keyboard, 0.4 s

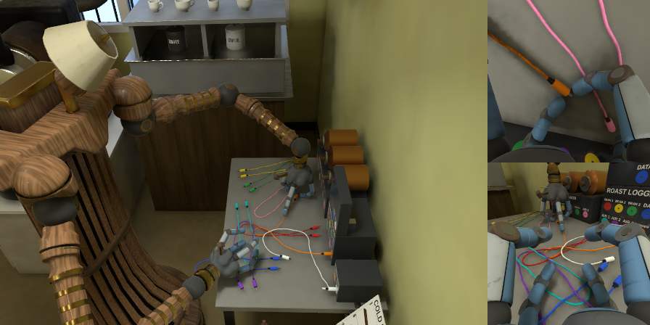R -38 1232 994, 68 5 73, 49 71 -51, 76, tips 0 -48 179, 48 0 179, 0 47 179, -47 0 179. L 194 1324 1337, -1 100 -1, -88 0 48, 23, tips 0 21 163, 146 0 157, 0 -21 163, -146 -1 157. Base. Camera 1328, -3 64 77, 100 5 0

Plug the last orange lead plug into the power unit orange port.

L> a2 f1 x6 thumb 0 -4 0 middle 0 4 0
